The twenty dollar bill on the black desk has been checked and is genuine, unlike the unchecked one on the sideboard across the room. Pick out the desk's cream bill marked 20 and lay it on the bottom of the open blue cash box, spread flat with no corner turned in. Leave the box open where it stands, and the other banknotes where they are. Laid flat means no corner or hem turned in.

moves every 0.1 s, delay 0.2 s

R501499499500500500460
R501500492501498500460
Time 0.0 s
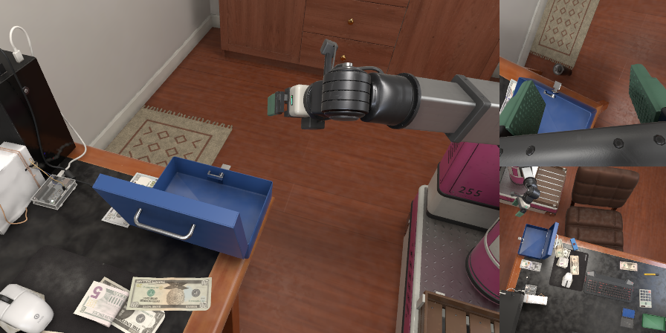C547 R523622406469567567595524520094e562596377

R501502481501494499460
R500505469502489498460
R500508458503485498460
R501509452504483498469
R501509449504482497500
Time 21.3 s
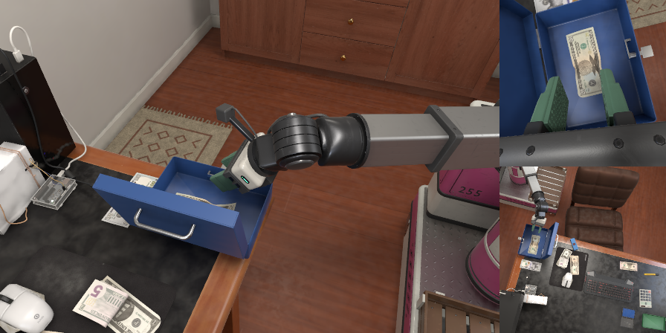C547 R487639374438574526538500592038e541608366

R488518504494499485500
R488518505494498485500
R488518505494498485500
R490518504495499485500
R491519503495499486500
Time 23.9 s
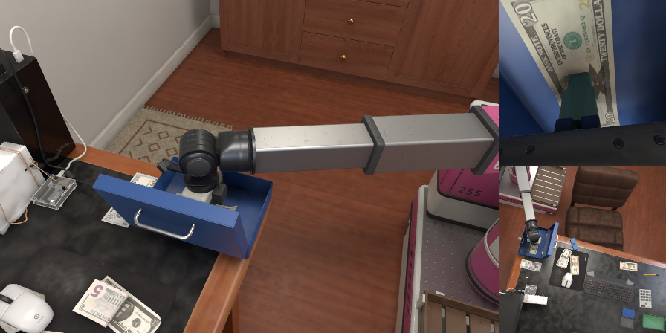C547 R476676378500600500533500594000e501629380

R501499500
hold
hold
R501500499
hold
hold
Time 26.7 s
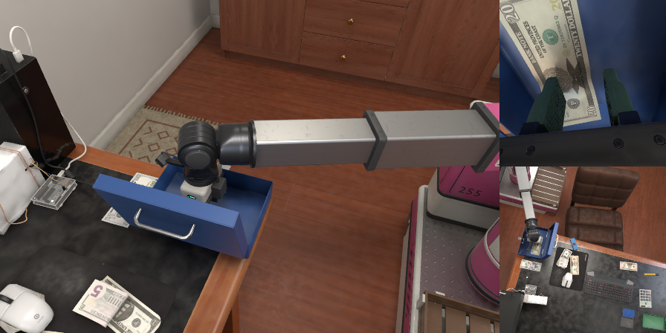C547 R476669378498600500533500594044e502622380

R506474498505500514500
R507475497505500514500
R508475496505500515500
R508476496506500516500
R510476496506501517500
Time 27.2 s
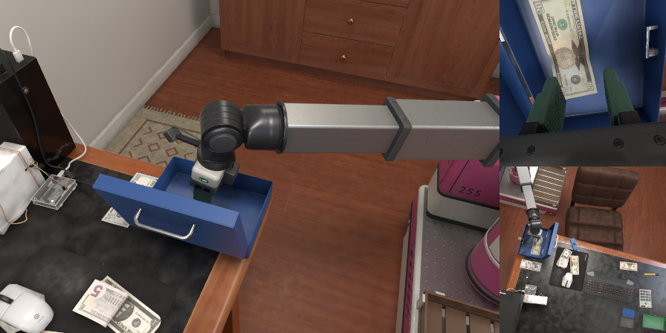C547 R479654377477597508533500594044e515610376

R511476495506502517500
R512478494507501517500
R512479493507501517500
R513479494507502517500
R513480494507502516500
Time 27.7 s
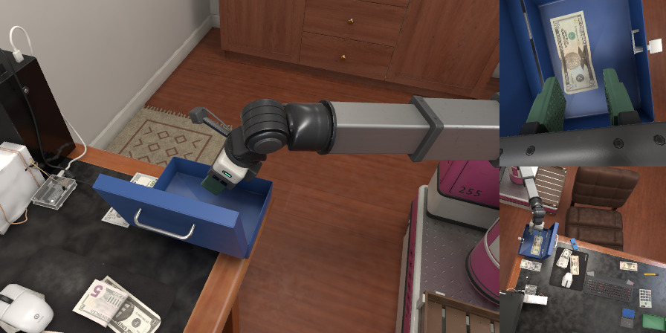C547 R484642375450584519535500594044e533605370

R511483495506502514500
R508487496504501511500
R505492497502500506500
hold
hold
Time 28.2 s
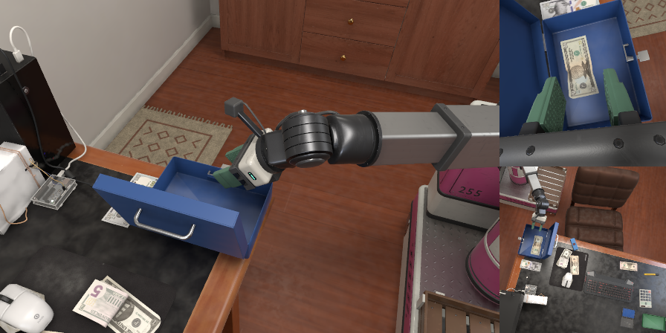C547 R490633373430566528538500593044e548606364

hold
R501499499500500500540
R501499499500500500540
R500499499500500501540
R500498499500500500520
hold
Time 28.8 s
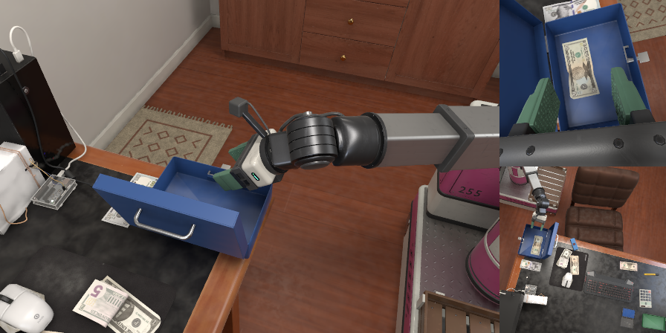C547 R490633372429565529537500593074e549606364

hold
R501499500
hold
hold
hold
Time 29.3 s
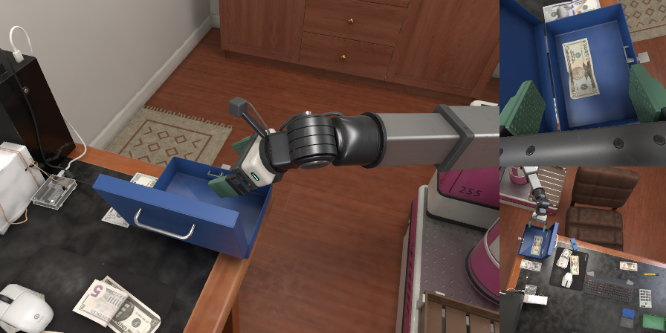C547 R490633373429565529537500593094e548606364

hold
hold
hold
hold
hold
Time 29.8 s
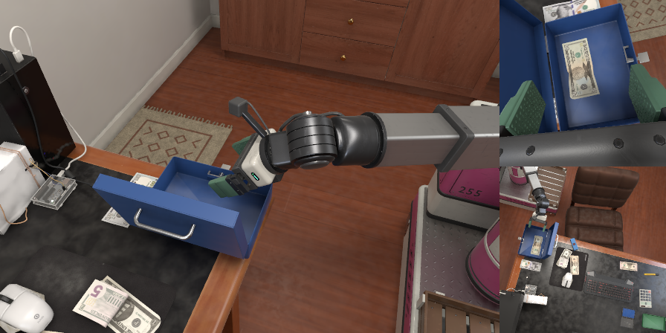C547 R490633373429565529537500593094e549606364

hold
hold
hold
hold
hold
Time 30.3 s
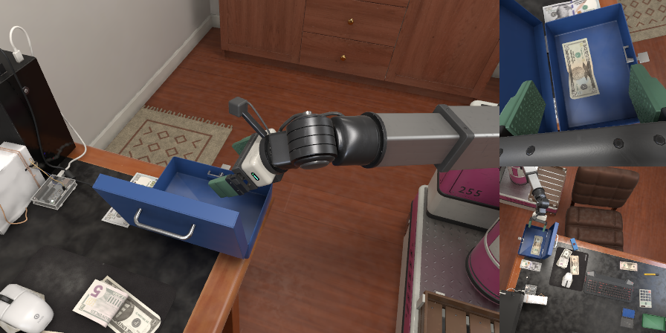C547 R490633373429565529537500593094e549606364

done
